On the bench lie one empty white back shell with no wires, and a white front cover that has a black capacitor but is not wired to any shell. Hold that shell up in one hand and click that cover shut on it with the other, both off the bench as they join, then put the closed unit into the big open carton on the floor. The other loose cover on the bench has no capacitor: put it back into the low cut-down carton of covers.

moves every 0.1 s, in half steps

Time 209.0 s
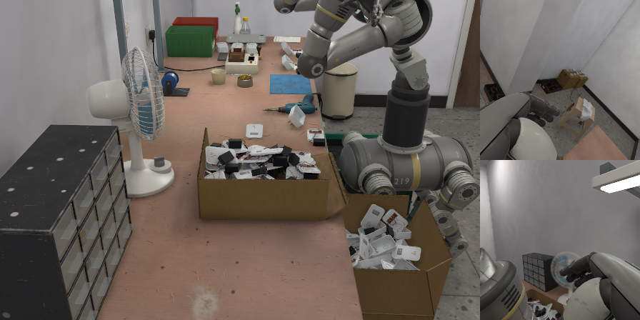C529 R570579686506559419412465468080t513490603i518589604m503590605r489590602l476588586e548609779 L582580602442538427418477553081t513510603i518411604m503411605r489410602l476412586e559633649

hold
R504492501e505484509 L504492501e499490517
R509474501501500502500e519456526 L508476499501500502500e503470547
R513456502499500504500e535436537 L511458501499500504500e515454567
R511446501e544434538 L511446503e524448568
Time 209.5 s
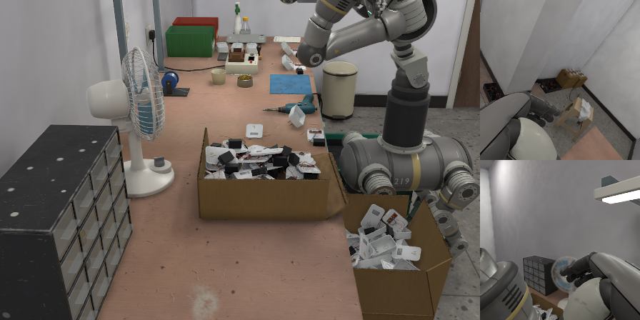C529 R573571687505559419413463468080t513490603i518589604m503590605r489590602l476588586e551600783 L584573602441536428419476553081t513510603i518411604m503411605r489410602l476412586e560626657

R502450499500500500500e544444534 L504450501e529450564
R494460500e543454528 L496458499e533458557
R492466501e540462525 L492464501e535464552
R492472501499500498500e539468523 L492472501499500498500e537470551
R489486499499500496500e536482522 L489486499501500496500e539482550
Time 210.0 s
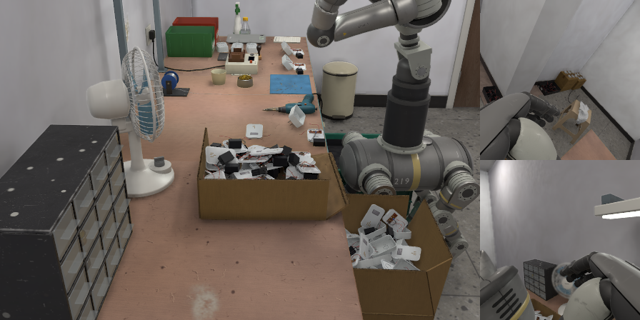C529 R572560686505559419413463468080t513490603i518589604m503590605r489590602l476588586e563587791 L583563602442537428419477553081t513510603i518411604m503411605r489410602l476412586e569614673

R489500499 L489500499e522492537
R494504500
hold
R500496500500500500500
R506496500
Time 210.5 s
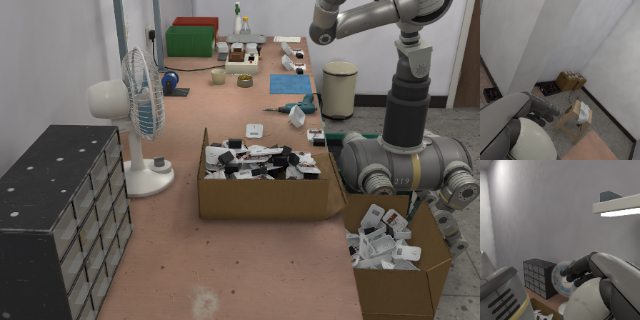C529 R570561686506559419412465468080t513490603i518589604m503590605r489590602l476588586e566587793 L582563602442538428418477553081t513510603i518411604m503411605r489410602l476412586e572613678

hold
L501500496498496501500
L506496487492492501500
L515492481485486500500
L521486474479480500500
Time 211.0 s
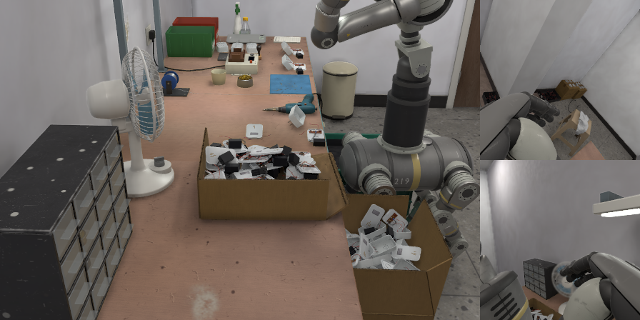C529 R570561686506559419412465468080t513490603i518589604m503590605r489590602l476588586e566587793 L585562599448531420414481548081t513510603i518411604m503411605r489410602l476412586e573616675

L524482471472476498500
L526474471464474499500e522546457
L529466472456474499500e528550451
L528456476447474498500e537556440
L522448483438478497500e548562432
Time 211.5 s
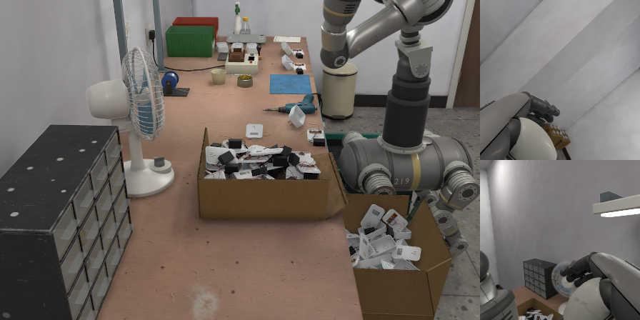C529 R570561686506559419412465468080t513490603i518589604m503590605r489590602l476588586e566587793 L593551591470494405405499530081t513510603i518411604m503411605r489410602l476412586e580629662

L511440494429484493500e560562424
L495436510421492490500e571560419
L477438526417502484500e582554415
L455446544415514477500e593546411
L433458561414526469500e603536408
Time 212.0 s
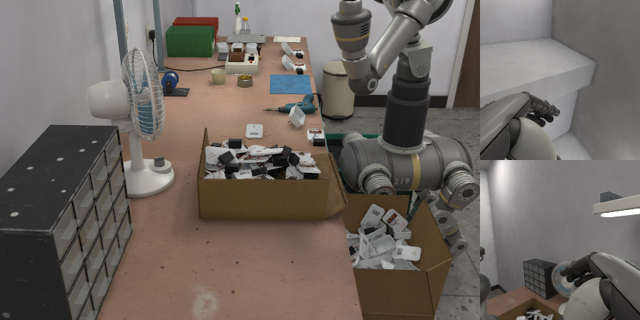C529 R570561686506559419412465468080t513490603i518589604m503590605r489590602l476588586e566587793 L586533599462434435408534519081t513510603i518411604m503411605r489410602l476412586e600645639

L412482574416540460500e609522408
L395512584422550447500e614508409
L384546592431558434500e616490410
L383584594442564422500e614472411
L390622590453564412500e607456415
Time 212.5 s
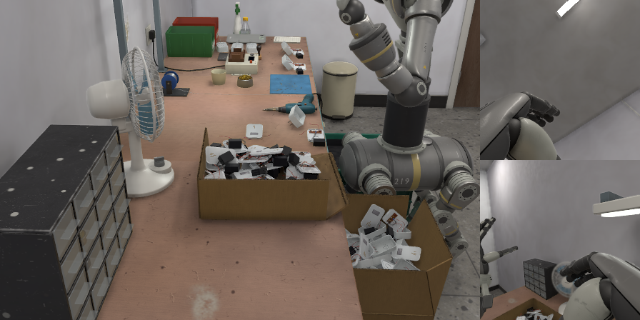C529 R570561686506559419412465468080t513490603i518589604m503590605r489590602l476588586e566587793 L554546626411456514459589517081t513510603i518411604m503410605r489410602l476412586e631645614

L400656582462560401500e595440421
L417682581462548395500e572426429
L437698585451534400500e539422439
L459694582433526423500e505424450
L480672569422526447500e484436463
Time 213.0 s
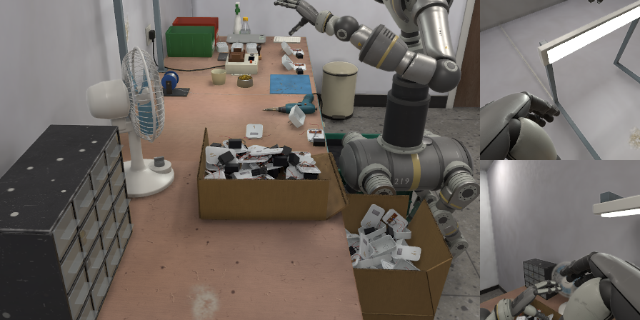C529 R570561686506559419412465468080t513490603i518589604m503590605r489590602l476588586e566587793 L536600649425551541542586471081t513510603i518411604m503410605r489410602l476412586e646626597

L501650550421528464500e476446472
L520636529424532472500
L535628510431536474500e485450480
L542616493438536476500e490452482
L551604482445536478500e493456485
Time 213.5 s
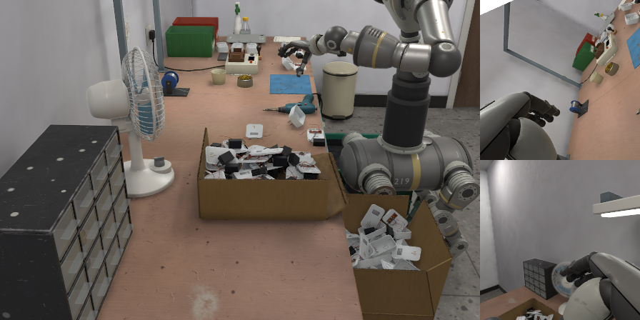C529 R571561686506559419412464468080t513490603i518589604m503590605r489590602l476588586e566587793 L545638652453587513539534414081t513510603i518411604m503410605r489410602l476412586e642612590

L554590472453536477500e496460487
L553576468460534479500e498462488
L552562465467530481500e499468492
L550550465474526483500e502472493
L543540470478522484500e501480496
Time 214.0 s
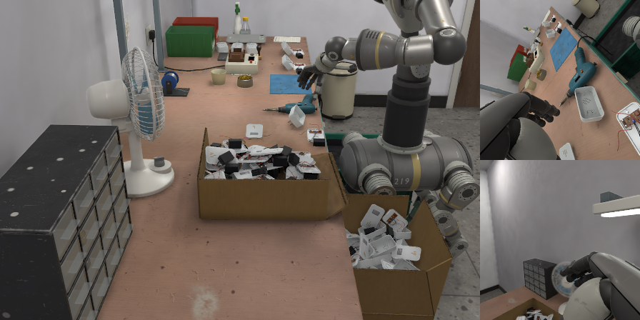C529 R570561686506559419412465468080t513490603i518589604m503590605r489590602l476588586e565587793 L560656642471595494514498401081t513510603i518411604m503410605r489410602l476412586e642602587

L534530474483518487500e501482496
L527520479489514491500
L519512486494510494500
L510506493497504497500
hold
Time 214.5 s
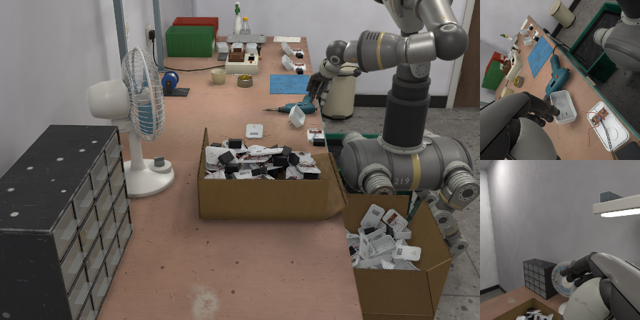C529 R570561686506559419412465468080t513490603i518589604m503590605r489590602l476588586e565587793 L566660638476596488504489401081t513510603i518411604m503410605r489410602l476412586e642599587

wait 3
Lr500504501
Li501500500m501500500r500524499l501513505
Li502500500r501550481l504539502
Lm502500500r502549459l506553481
Lr502529457l504539461
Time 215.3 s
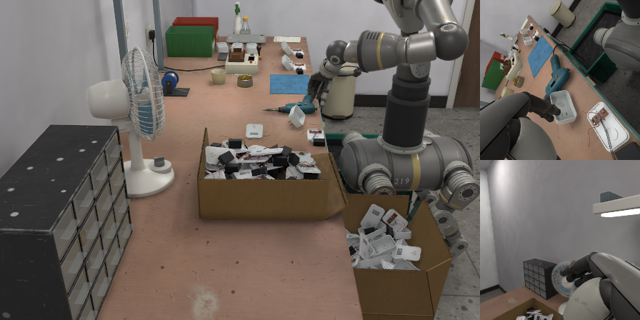C529 R570561686506559419412465468080t513490603i518589604m503590605r489590602l476588586e565587793 L566660638476596489504489401081t513510603i519411604m504410605r490459584l480452587e642599587

Lr501507472
hold
Ll500499494
L499504498t500497501i500505501m500503500
L501512496501502497500t500494501i500509501m500506500l501500498
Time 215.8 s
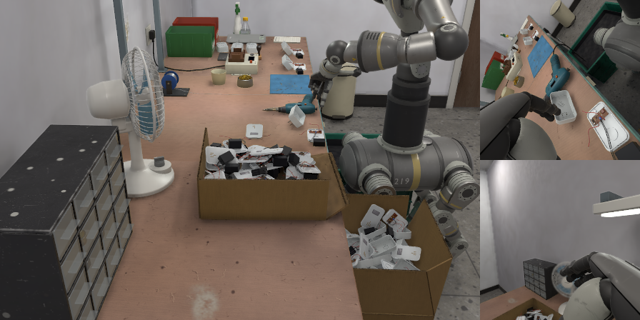C529 R570561686506559419412465468080t513490603i518589604m503590605r489590602l476588586e565587793 L566661638476596488504489401081t513510603i520412605m505411605r491466556l482467551e642599587

L502524493505506496500t500491501i500511501m500509500
L505538488509508495500t500490500i500511500m500510500
L505548484510508493500t500490500i500510500m500511500
L505554482512510492500t500489500i500510500m500511500
L505556482512512492500t500494500i500504500m500510500
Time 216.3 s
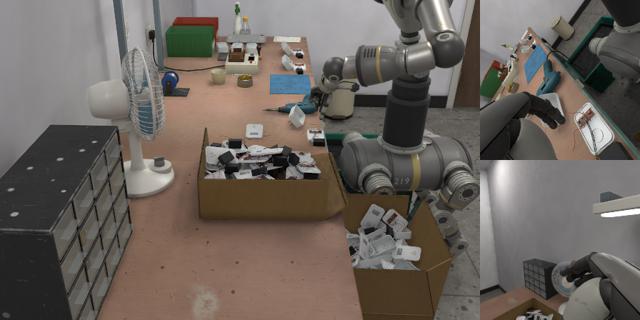C529 R570561686506559419412465468080t513490603i518589604m503590605r489590602l476588586e565587793 L567672635481598498496498400054t513495604i520430606m505427605r491466556l482467550e642606588

L505554482512510492500t500495500i500504500m500505500
L504548486510508493500t500496500m500503500
L503534491507506496500t500492500i500504500m500503500r500500499
L502520493506504498500t499500500i500501500m500501500r501500500
L501508497t500499500i500499500r501500500
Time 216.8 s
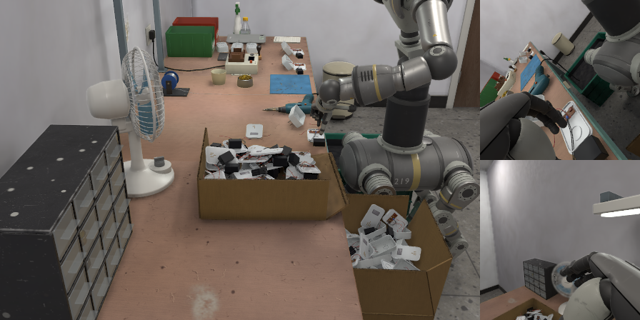C529 R570561686506559419412465468080t513490603i518589604m503590605r489590602l476588586e565587793 L568683632486599509489507401040t513487605i520435606m505434605r492466555l482468550e640615591

Lt500501500r500500501
L500500500r499500500
hold
L500504500497500499500
L500510500
L498520501498500501500
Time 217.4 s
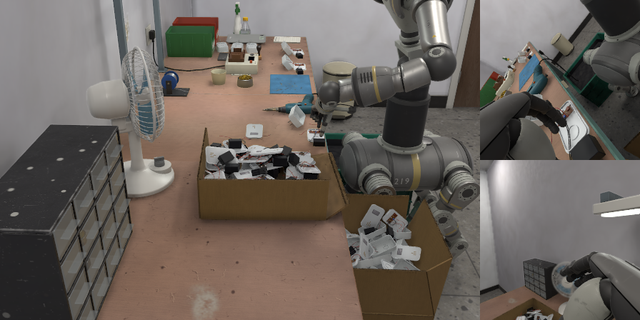C529 R570561686506559419412465468080t513490603i518589604m503590605r489590602l476588586e565587793 L568684631487599508489506401043t513488605i520433606m505433605r491466556l482468550e640616592

L496530501496500501500
L498536501
L498534501496500501500
L501528502
L500516500
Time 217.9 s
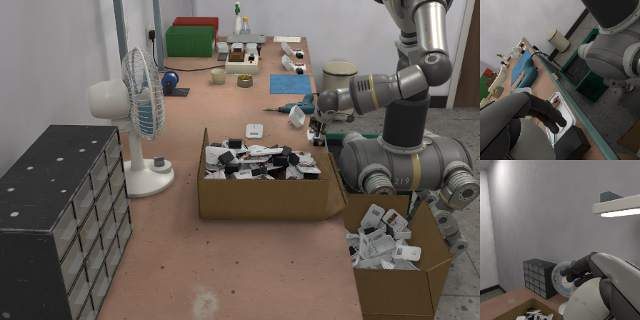C529 R570561686506559419412465468080t513490603i518589604m503590605r489590602l476588586e565587793 L568693632486599505489503401043t513488605i520433606m505433605r491466556l482468550e639621594

L500510500
hold
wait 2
Lt500497500i500503500m500503500
Lt500495500i500505500m500505500
Lt500495500i500505500m500505500
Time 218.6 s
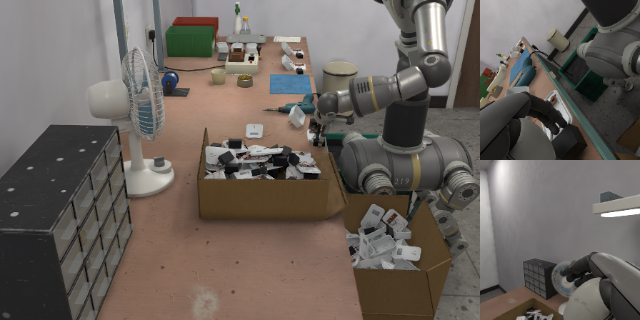C529 R570561686506559419412465468080t513490603i518589604m503590605r489590602l476588586e565587793 L568694632486599505489503401038t513486605i520435606m505435605r491466556l482468550e638621595

Lt500495500i500505500m500505500
Lt500496500i500506500m500505500
Lt500496500i500506500m500505500
Lt500496500i500506500m500505500
Lt500496500m500505500
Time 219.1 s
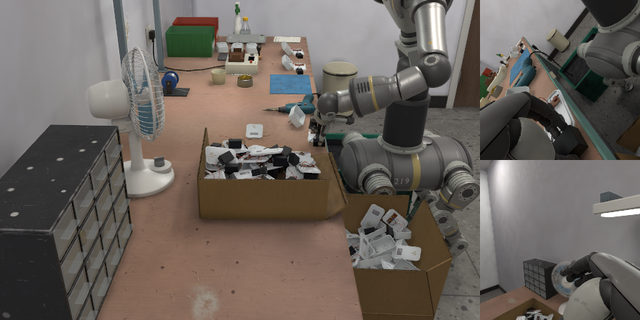C529 R570561686506559419412465468080t513490603i518589604m503590605r489590602l476588586e565587793 L568694632486599505489503401025t513481605i520443606m505443605r491466556l482468550e638621595

Lt500499500i500502500m500501500
Lt500492498i500504498m500503498r500500499l500500499
Lt501486497i499507498m500505498r500500497l500500498
Lt501484495i499508497m500507497l501500498
Li499508498l501500498
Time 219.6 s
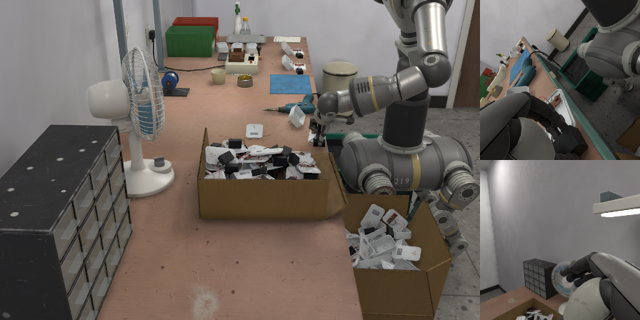C529 R570561686506559419412465468080t513490603i518589604m503590605r489590602l476588586e565587793 L568694632486599505489503401022t513479605i520444605m506444605r491466553l482467548e638621595

Lt501484496i499509498m499508498r500500498l501499498
Lr500500498
Lr500500498l500500498
hold
L500498500t502484496m500507497r500500498l500500498
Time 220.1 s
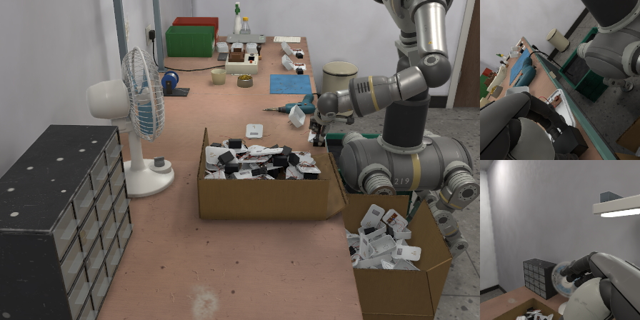C529 R570561686506559419412465468080t513490603i518589604m503590605r489590602l476588586e565587793 L568694632486599505489503401022t512479605i520445606m505444606r492467551l482467546e638621595

L500496500500498500500
L501494502500492500500
L503490503500486500500r500499498l500499499e510480491
L506490506500480500500e513476488
L506494506500472500500
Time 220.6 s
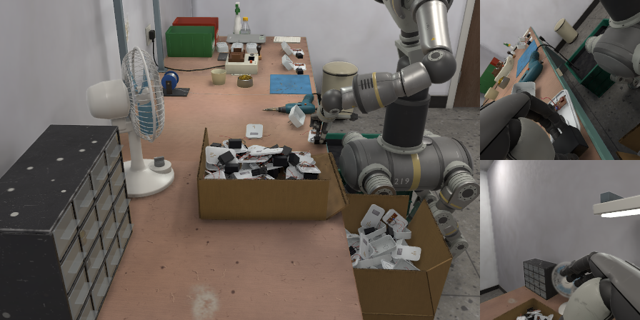C529 R571561686506559419412464468080t513490603i518589604m503590605r489590602l476588586e566587793 L569692633486599503502503400022t513479605i520445606m505445605r492466548l482466544e640618593

L506498511502468499500
L505498509500466500500
L507500508500466500500
L506500511500466500500r500499499l500499499
L506500511500466500500
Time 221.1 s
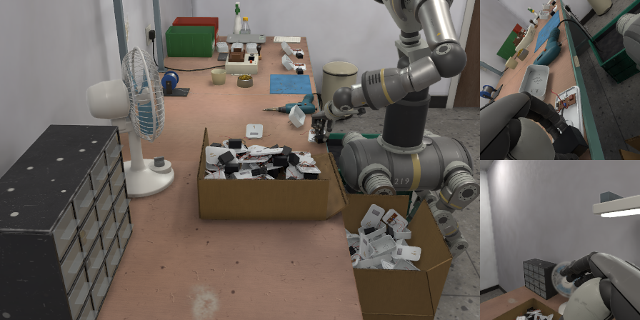C529 R570561686506559419412465468080t513490603i518589604m503590605r489590602l476588586e566587793 L570692635486599498534503406022t513479605i520445606m505445605r492465547l482465543e645612590

L504498511500466500500
L503498510500464500500
L502500512500464500500
L502500512500466500500
L502500514502466499500
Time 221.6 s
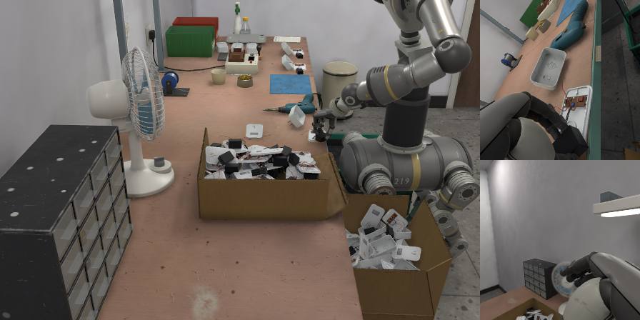C529 R570561686506559419412465468080t513490603i518589604m503590605r489590602l476588586e566587793 L571692638487599493563503422022t513479605i520445606m505445605r492465547l481465543e647609589

L500500515502466499500
L500500513500466500500
L499500511500464500500
L499500509500464500500
L497500509498464501500e529550524
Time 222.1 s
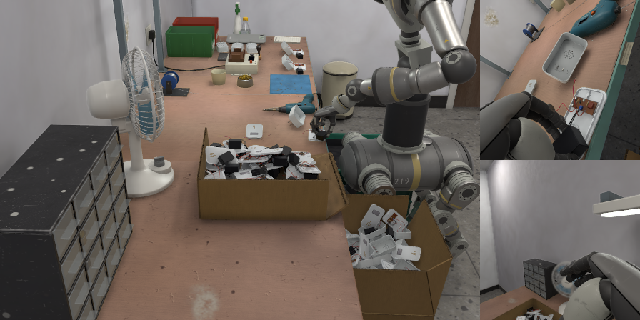C529 R570561686506559419412465468080t513490603i518589604m503590605r489590602l476588586e566587793 L571692641490599490585503448022t513479605i520445606m505445605r492465547l481465543e654618592

L495500510498464501500
L495500510500466500500
L497500511500466500500
L495500512500466500500
L495500510500466500500
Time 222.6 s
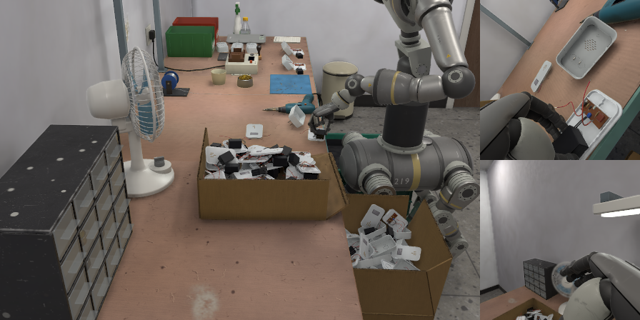C529 R570561686506559419412465468080t513490603i518589604m503590605r489590602l476588586e566587793 L570692644494599487598503479022t513479605i520445606m505445605r492465547l481465543e661633602

L494500508500472500500
L496500506500480500500
L497500505498488501500
hold
hold
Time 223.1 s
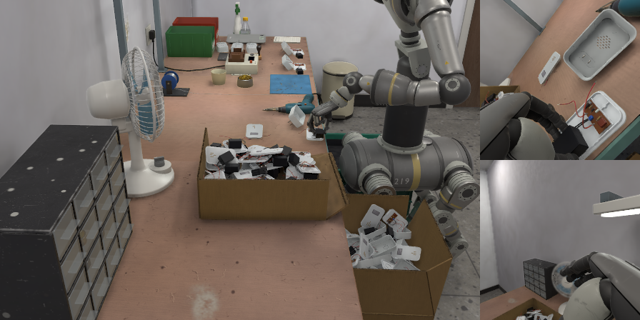C529 R570561686506559419412465468080t513490603i518589604m503590605r489590602l476588586e566587793 L569692645495599486600504492022t513479605i520445606m505445605r492465547l481465543e662641609

hold
Rt502501500i500501500
Rt523515502i501505498m500505499r500502500
Rt545540494i502519490m500516497r499509496l499503498
Rt547564477i504527482m500526491r498520490l496506496
Rt521575462i504523482m500531483r497522487l492511491
Rt492562464m500522485r497522484l492512488
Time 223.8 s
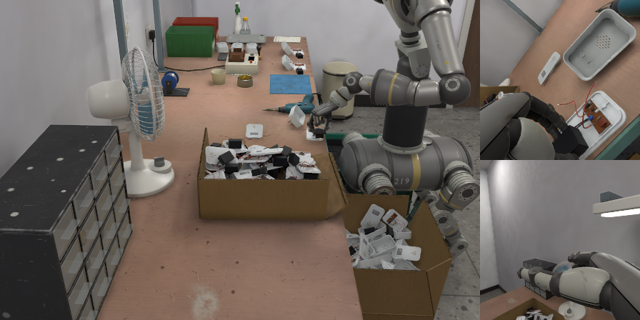C529 R570561686506559419412465468052t567550585i521614589m503616597r488608594l473593582e566587793 L569692645495599486600504492022t513479605i520445606m505445605r492465547l481465543e662641609

Rt482536478i501504495l494508492
Rt490512493i500500499l497505494
Rt495500503i501495505m500486510r499499501l499502497
Rt493493510i502490509m501445518r502463519l501488509
Rt487487514i502480515m501413492r505422506l507452511
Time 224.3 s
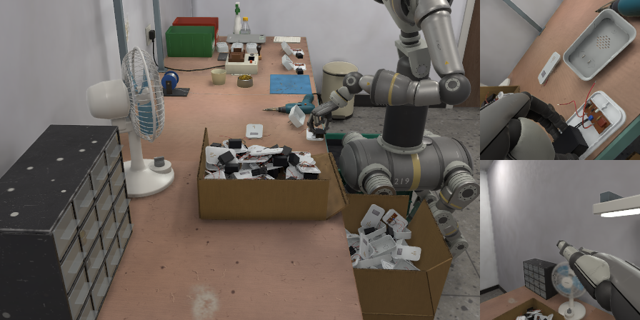C529 R570561686506559419412465468015t549582568i523613589m503607601r486613591l468597578e566587793 L569692645495599486600504492022t513479605i520445606m505445605r492465547l481465543e662641609

Rt481483513m501426456r506417467l513434486
Rt483490507m500462450r504449451l512447460
Rt489494502i500492504
Rt495498499i500495502
Rt499498500m500500497r500500495l501500495
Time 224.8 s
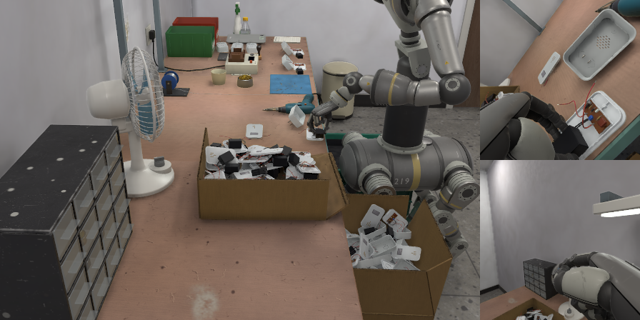C529 R570561686506559419412465468000t528567579i524593602m504533555r492531554l482530549e566587793 L569692645495599486600504492022t513479605i520445606m505445605r492465547l481465543e662641609

R500506500503500501500t500498500r500501496l500501497
R499520503505496503500
R497540505510492505500
R495568510518488509500
R493588511523484512500
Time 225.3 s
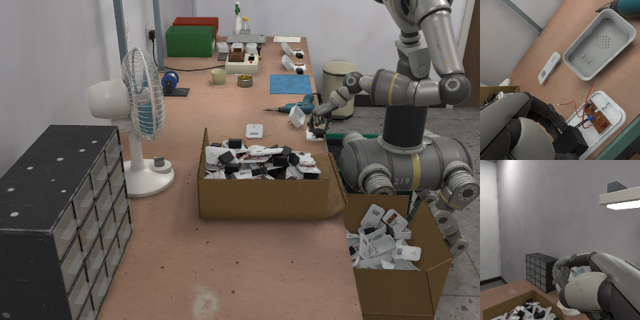C529 R570570688508566425416464460000t528566579i524592602m504533553r492532550l482531546e567591796 L569692645495599486600504492022t513479605i520445606m505445605r492465547l481465543e662641609

R494598513523482514500
R494602513526482515500
R494602513526482515500
R495602510526480515500
R494602513526480515500
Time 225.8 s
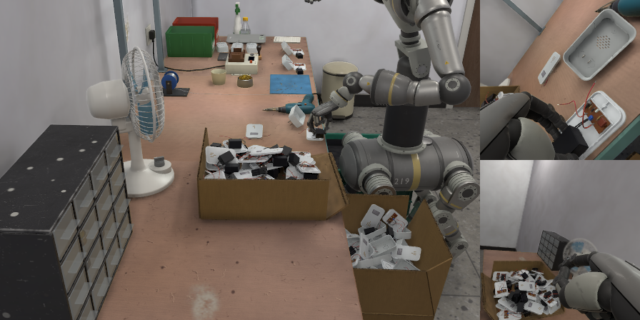C529 R568599692509583444430465437000t528566579i524592602m504533553r492532550l482531546e573601805 L569692645495599486600504492022t513479605i520445606m505445605r492465547l481465543e662641609

R494602513526482515500
R495604512526482515500
R496604508525482513500
R497602503523484512500
R502600493520486510500
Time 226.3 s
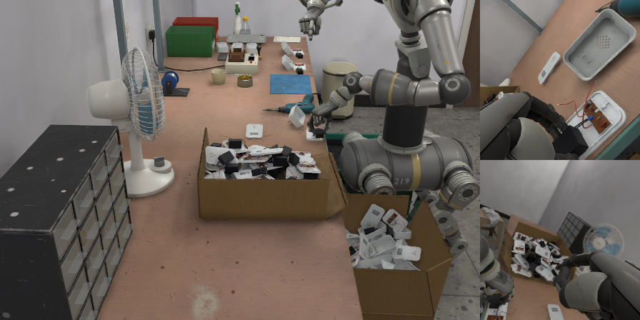C529 R567628695505594466447474419000t528566579i524592602m504533553r492532550l482531546e576608806 L569692645495599486600504492022t513479605i520445606m505445605r492465547l481465543e662641609

R508600479516488510500
R511600469513490508500
R512600467513492506500
R514598464511492507500
R516598464511492507500
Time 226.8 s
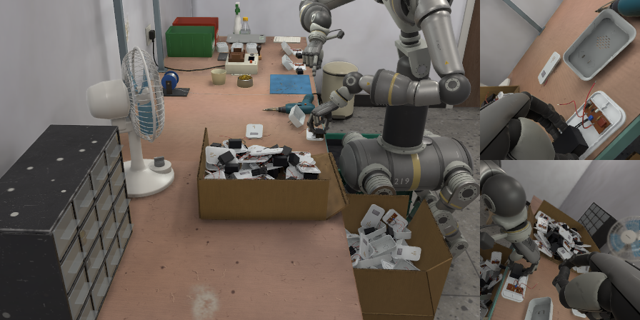C529 R570657687500598479457482412000t528566579i524592602m504533553r492532550l482531546e576621796 L569692645495599486600504492022t513479605i520445606m505445605r492465547l481465543e662641609

R514598464511492507500
R512596465511494507500
R511590467510494505500
R510580472508496504500
R505570477
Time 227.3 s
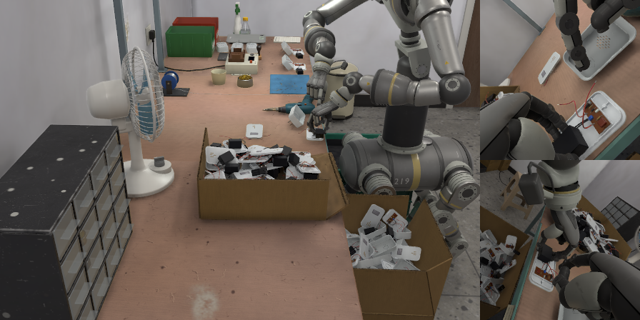C529 R573682678496599489463488408000t528566579i524592602m504533553r492532550l482531546e579633783 L569692645495599486600504492022t513479605i520445606m505445605r492465547l481465543e662641609

R503560482500498500500
R500548487
R501538491
R501528496
R499518498
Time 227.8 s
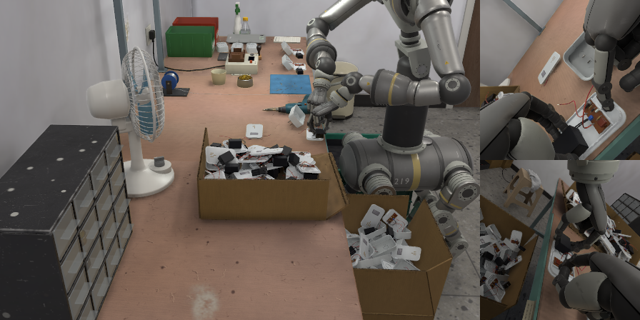C529 R573695675496599489464488407000t528566579i524592602m504533553r492532550l482531546e583638779 L569692645495599486600504492022t513479605i520445606m505445605r492465547l481465543e662641609

R500510500
hold
hold
hold
R499502498
R499504496
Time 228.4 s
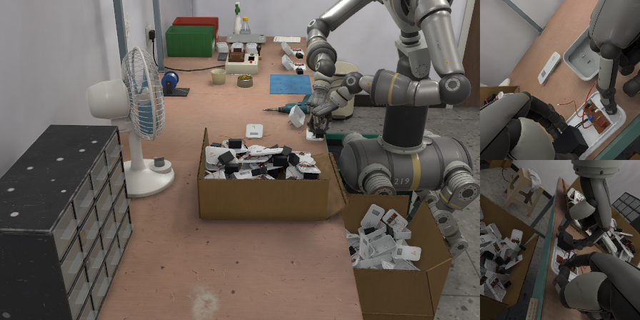C529 R573697675496599489464488407000t528566579i524592602m504533553r492532550l482531546e583639779 L569692645495599486600504492022t513479605i520445606m505445605r492465547l481465543e662641609

R499504496
hold
hold
R500502500
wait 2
L499500503
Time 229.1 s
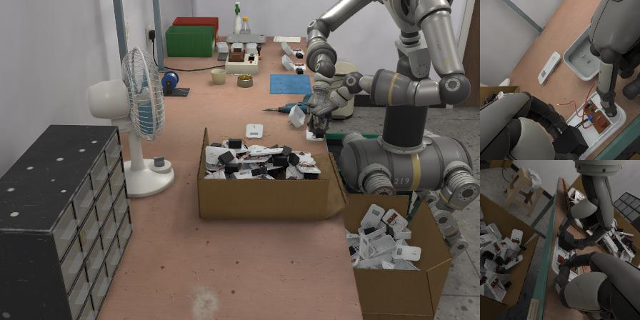C529 R573698674496599489464488407000t528566579i524592602m504533553r492532550l482531546e583639778 L569692645495599486600504492022t513479605i520445606m505445605r492465547l481465543e662641609

R500502500 L497500503502502499500
L494500506501504497500
R499502498 L492502507
R499504498 L492502507500502500500
L494504506
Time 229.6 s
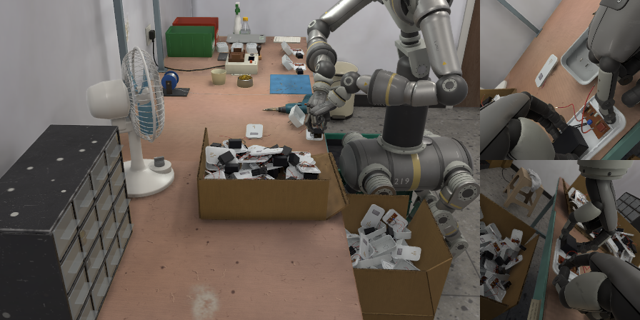C529 R573698674496599489464488407000t528566579i524592602m504533553r492532550l482531546e584639778 L567692647496599487599503490022t513479605i520445606m505445605r492465547l481465543e660642609

L499504504
L504502505
R500504500 L506500504
L506500504
hold
